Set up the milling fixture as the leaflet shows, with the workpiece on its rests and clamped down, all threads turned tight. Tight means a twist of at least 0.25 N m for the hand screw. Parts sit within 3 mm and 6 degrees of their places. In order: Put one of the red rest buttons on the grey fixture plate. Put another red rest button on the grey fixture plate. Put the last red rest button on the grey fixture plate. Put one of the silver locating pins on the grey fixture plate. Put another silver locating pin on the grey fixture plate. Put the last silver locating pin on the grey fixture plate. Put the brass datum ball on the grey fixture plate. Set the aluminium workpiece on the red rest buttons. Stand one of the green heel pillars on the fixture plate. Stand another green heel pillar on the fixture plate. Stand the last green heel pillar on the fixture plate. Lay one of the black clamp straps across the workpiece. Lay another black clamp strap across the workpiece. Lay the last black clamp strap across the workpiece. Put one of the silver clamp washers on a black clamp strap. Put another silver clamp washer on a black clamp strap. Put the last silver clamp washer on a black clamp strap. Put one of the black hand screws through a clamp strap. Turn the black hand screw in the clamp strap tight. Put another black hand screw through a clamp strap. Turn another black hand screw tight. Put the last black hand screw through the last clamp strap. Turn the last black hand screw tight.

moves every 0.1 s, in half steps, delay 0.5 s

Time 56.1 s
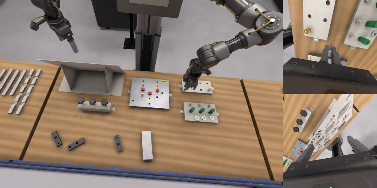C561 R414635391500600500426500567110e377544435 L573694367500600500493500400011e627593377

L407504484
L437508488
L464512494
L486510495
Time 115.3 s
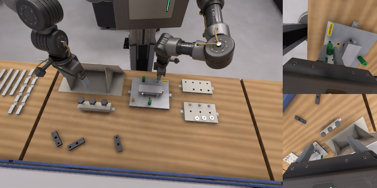C561 R434634338500600500412500547110e387544372 L534694387500600500493500400021e577601351

L501530498
L500524500
L500520500
L500512500
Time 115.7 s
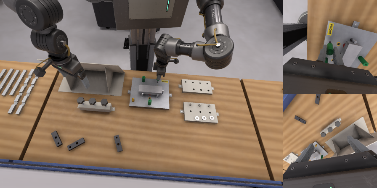C561 R434634338500600500412500547110e387544372 L534696387500600500493500400021e577602351

hold
hold
R507512490500516500460 L500502500500500500513
R517528478500536500460 L500498500
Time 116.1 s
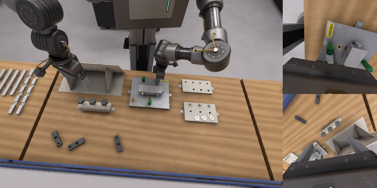C561 R434634338500600500412500547110e387544372 L534702387500600500493500400021e578608353

R529548463500560500460e527540450 L500482500
R538560453500576500500e532550441 L503462499
R542570448500588500460 L508444496
R542570446498590499464 L514436494e498420487
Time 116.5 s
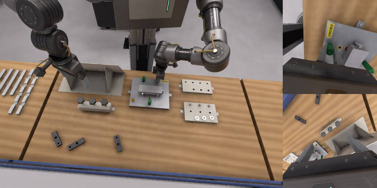C561 R434635338500600500412500547110e387544372 L534703387500600500493500400021e578610353

R542572446498592499500 L540436486e525402487
R545570445498592499500 L569438476
R545570445500592500500 L588444467
R547572444500592500500 L598452464
